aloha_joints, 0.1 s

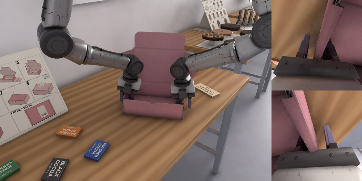R joints -31 11 -35 93 -14 -70 70, 59 -128 829, -8 -14 -99, -47 -87 16, 37. L joints 8 23 -82 88 6 -74 51, 182 97 831, 8 15 -99, -47 -87 -17, 37. Torso joints 653. Base. Camera -633 305 1351, 83 -25 -49, -30 -95 -1
[0.148, 0.397, -1.424, 1.529, 0.106, -1.294, 0.887, 0.39, -0.545, 0.184, -0.612, 1.620, -0.253, -1.228, 1.228, 0.39, 0.653, 0.000, 0.000, 0.000]

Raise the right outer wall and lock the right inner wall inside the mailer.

[0.148, 0.396, -1.425, 1.511, 0.103, -1.282, 0.887, 0.39, -0.529, 0.174, -0.611, 1.571, -0.257, -1.213, 1.233, 0.39, 0.651, 0.000, 0.000, 0.000]
